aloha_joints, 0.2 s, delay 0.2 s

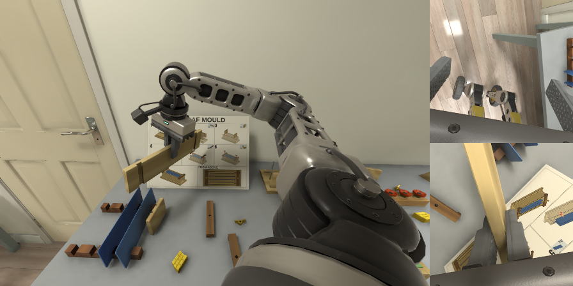R joints 99 73 -79 114 -87 96 -52, 415 -326 1084, 22 3 -98, 98 4 22, 11. L joints 145 72 -120 114 -67 84 -129, 398 288 1149, 28 -22 -93, 13 -96 27, 110. Torso joints 426. Base. Head -56 29. Camera 91 -75 1327, 49 -73 -48, -83 -56 0
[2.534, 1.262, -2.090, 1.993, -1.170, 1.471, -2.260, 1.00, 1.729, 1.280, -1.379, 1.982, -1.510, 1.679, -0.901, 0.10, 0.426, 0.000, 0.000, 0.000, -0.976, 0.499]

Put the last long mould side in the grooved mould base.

[2.534, 1.263, -2.090, 1.993, -1.171, 1.471, -2.259, 1.00, 1.785, 1.573, -1.276, 2.033, -1.431, 1.748, -0.938, 0.00, 0.426, 0.000, 0.000, 0.000, -0.976, 0.499]
